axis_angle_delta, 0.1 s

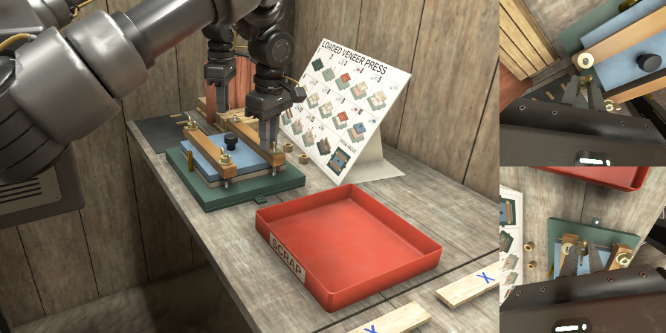R 537 -46 99, 0 0 -100, -92 -38 0, 19. L 547 207 101, 1 0 -100, -68 -73 -1, 19. Base. Camera 94 -754 488, 43 77 -47, 87 -49 0

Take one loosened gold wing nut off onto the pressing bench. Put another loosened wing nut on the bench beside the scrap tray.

right position: -3.0 -2.1 0.2; rotation: 0.00 0.00 -1.00 32.5; gripper: 0.0
left position: -2.7 2.4 0.1; rotation: 0.01 0.10 -0.99 5.0; gripper: 0.0
base: 0.0 0.0 0.0
